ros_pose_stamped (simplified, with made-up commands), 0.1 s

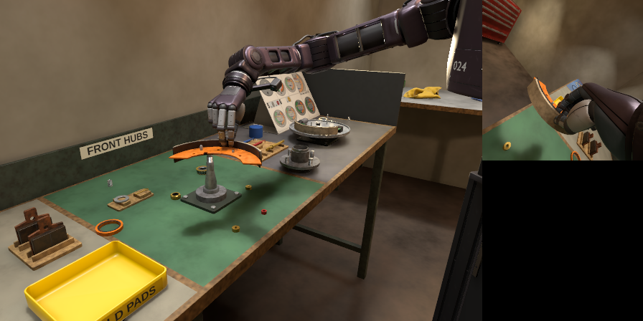R 554 -102 201, 14 25 -96, 45 84 29, 0, tips 13 34 103, 20 46 105, 5 46 105, -9 36 47, -18 35 43. Base. Camera 631 552 412, -14 -92 -36, -99 16 0
pose: {position: {x: 0.5536, y: -0.1018, z: 0.2010}, orientation: {x: 0.241, y: 0.960, z: 0.140, w: 0.039}}
gripper: {position: 0.0000}
thumb: {thumb_x: 0.0132, thumb_y: 0.0341, thumb_z: 0.1033}
index: {index_x: 0.0202, index_y: 0.0464, index_z: 0.1052}
middle: {middle_x: 0.0053, middle_y: 0.0464, middle_z: 0.1055}
ring: {ring_x: -0.0087, ring_y: 0.0356, ring_z: 0.0469}
little: {little_x: -0.0184, little_y: 0.0347, little_z: 0.0430}
base: {forward: 0.0000, left: 0.0000, turn_left: 0.000}

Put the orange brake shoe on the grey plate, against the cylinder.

pose: {position: {x: 0.5535, y: -0.1018, z: 0.2019}, orientation: {x: 0.241, y: 0.959, z: 0.141, w: 0.039}}
gripper: {position: 0.0004}
thumb: {thumb_x: 0.0191, thumb_y: 0.0702, thumb_z: 0.0783}
index: {index_x: 0.0144, index_y: 0.0235, index_z: 0.0921}
middle: {middle_x: 0.0034, middle_y: 0.0243, middle_z: 0.0902}
ring: {ring_x: -0.0090, ring_y: 0.0352, ring_z: 0.0468}
little: {little_x: -0.0181, little_y: 0.0347, little_z: 0.0429}
base: {forward: 0.0000, left: -0.0004, turn_left: -0.002}
